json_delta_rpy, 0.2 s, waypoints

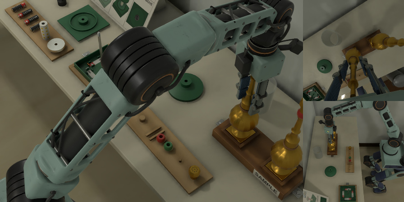R 569 -27 176, 0 0 -100, -19 -98 0, 43. Base. Camera -34 -475 1087, 36 50 -79, 81 -58 0

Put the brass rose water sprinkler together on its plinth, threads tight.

{"arm": {"position": {"x": 0.4, "y": -0.1, "z": -0.2}, "rotation": {"roll": 0.0, "pitch": 0.0, "yaw": -0.3}, "grip": 0.01}, "base": {"forward": -0.4, "left": 0.1, "turn_left": 0.0}}
